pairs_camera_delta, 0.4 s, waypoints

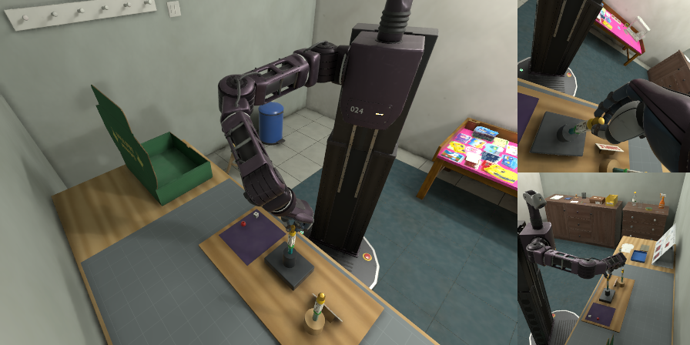R 84 135 644, -8 77 64, 94 -15 30, 7, tips 12 30 105, 20 50 105, 4 49 105, -9 36 47, -18 35 43. Base. Camera 727, -2 -76 -65

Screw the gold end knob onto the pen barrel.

position x=-2 y=+1 z=+3 rotation rx=+1.1 ry=+35.8 rz=+30.8 grip=-7 thumb thumb_x=+0 thumb_y=+11 thumb_z=-3 index index_x=-1 index_y=-5 index_z=-2 middle middle_x=+0 middle_y=-7 middle_z=-3 ring ring_x=+0 ring_y=+0 ring_z=+0 little little_x=+1 little_y=-1 little_z=+1 | base forward=+0 left=+0 turn_left=+0.0
